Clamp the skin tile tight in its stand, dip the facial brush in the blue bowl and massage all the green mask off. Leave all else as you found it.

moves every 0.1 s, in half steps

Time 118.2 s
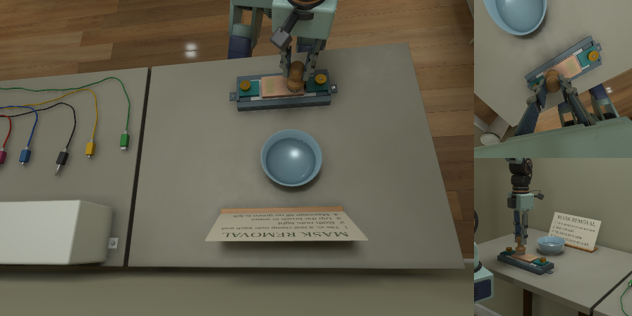C570 R516623340499600500404499529030e508498408

R495504528
R466504523
R444504516
R435504505
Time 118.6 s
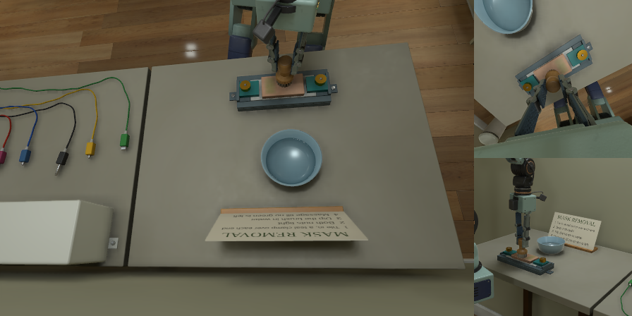C570 R509623345500600500404500529030e508497412

R438504496
R453504483
R476504477
R507504475
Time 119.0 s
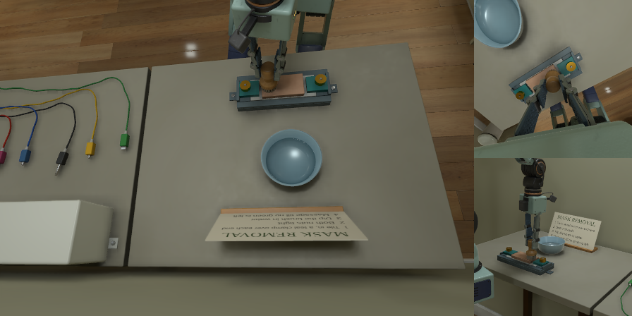C570 R501623341500600500404500529030e506498409

R532504477
R554504485
R565504497
R563504509
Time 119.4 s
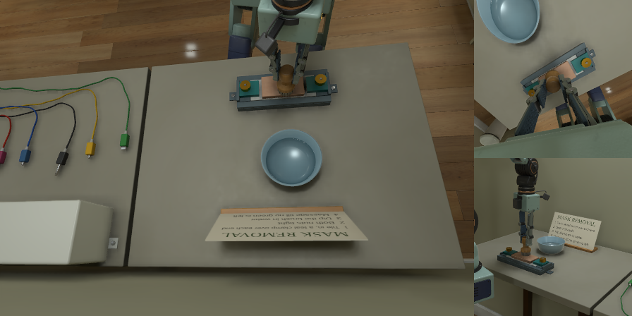C570 R513623339499600500404499529030e508498407

R551504517
R522504524
R493504525
R466504523
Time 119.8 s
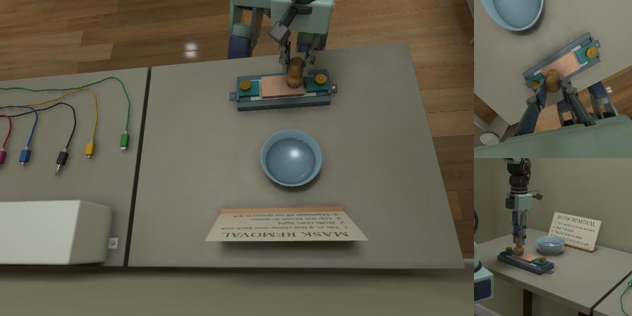C570 R515623343500600500404500529030e509498410

R444504516
R435504505
R436504495
R453504483
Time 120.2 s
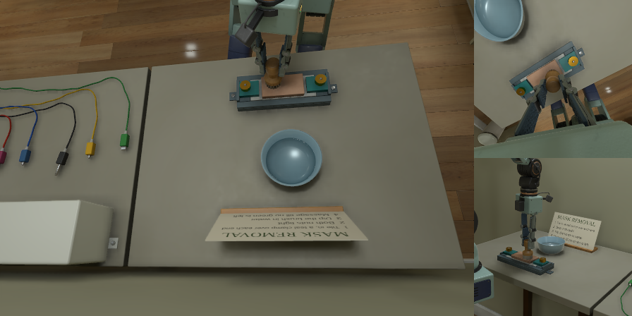C570 R502623343500600500404500529030e507498412

R476504477
R509504475
R532504477
R540504484
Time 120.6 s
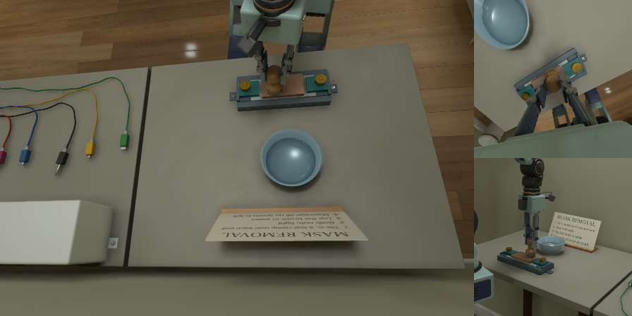C570 R505623338499600500404499529030e507498407

R535504494
R522504498
hold
hold
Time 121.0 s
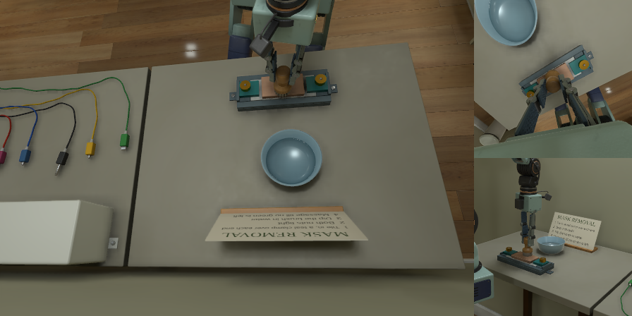C570 R509623338500600500404500529030e507498406

hold
R500492500
R500480498
R503460488
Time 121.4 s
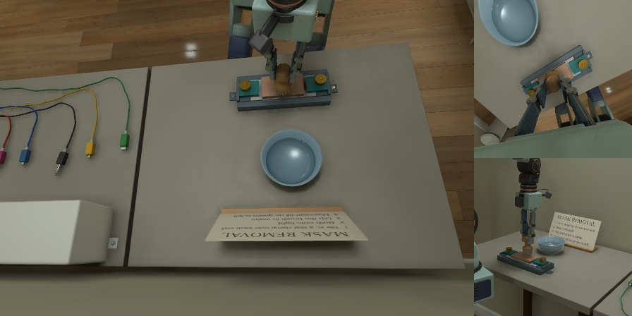C570 R509621338500600500404500529030e507498408

R506450477
R510462463
R513480455
R510490461
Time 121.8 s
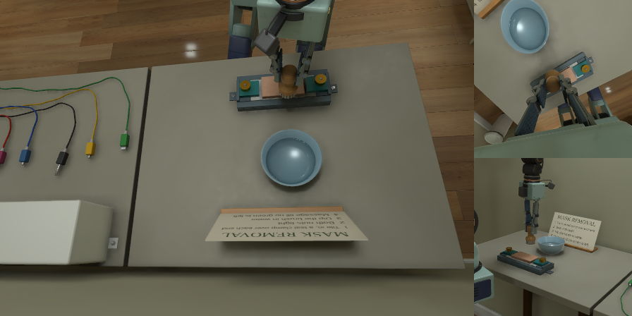C570 R511613330500600500404500529030e507499406

R506494477
R503498488
hold
hold
